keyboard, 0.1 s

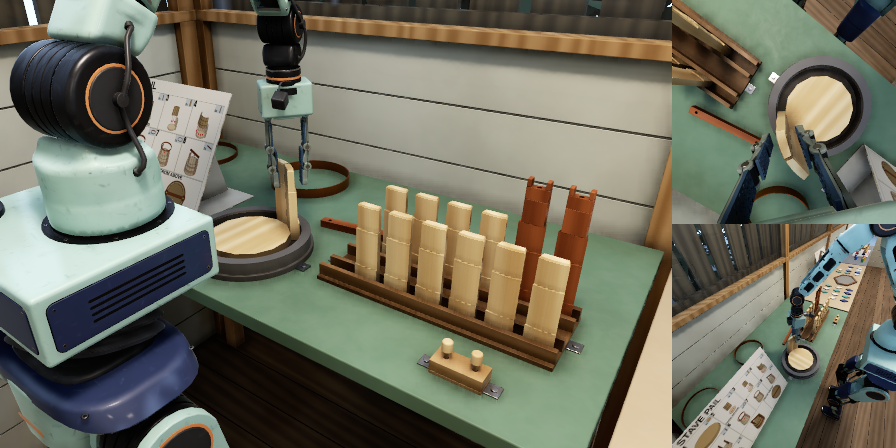R -96 394 1001, 1 100 0, -97 1 -25, 42. Base. Camera 545, 0 45 89, 100 1 0

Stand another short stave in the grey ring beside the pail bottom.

> r4
